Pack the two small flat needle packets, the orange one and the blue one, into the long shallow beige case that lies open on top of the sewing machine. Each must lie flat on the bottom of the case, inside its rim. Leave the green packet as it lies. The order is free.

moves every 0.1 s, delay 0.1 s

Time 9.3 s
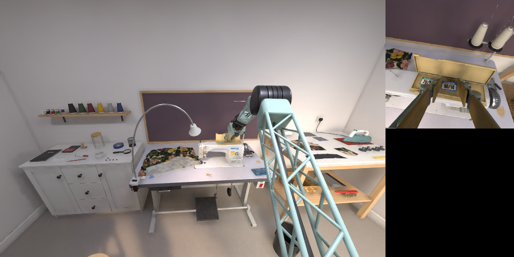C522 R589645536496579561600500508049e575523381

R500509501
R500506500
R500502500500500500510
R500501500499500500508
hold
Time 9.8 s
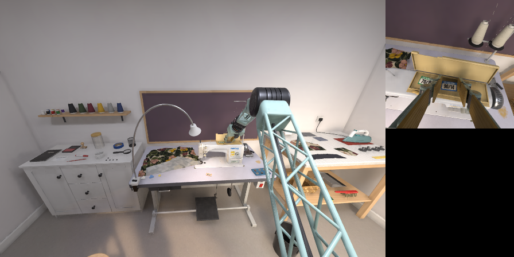C522 R589648536496579562600500507052e575525382

R500500500500500500500
hold
hold
R498488496
R495477491500500500519
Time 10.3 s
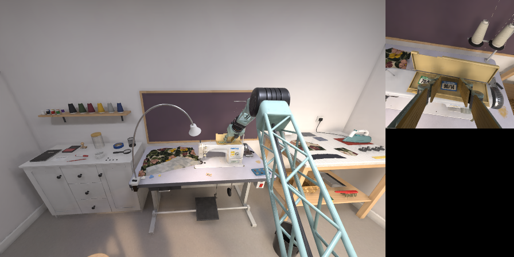C522 R589648536496579561600500507057e575525382

R488471480
R481480473499501501500
R473493467498503503500
R469505465498505504500
R467518464498506504500
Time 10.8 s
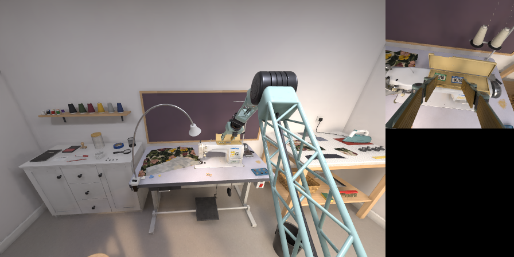C522 R580638524496578562600502504076e571510374

R466524464498507504500
R466528466498508503500
R467531467498508503500
R467532468499507502500
R469534468499507501500
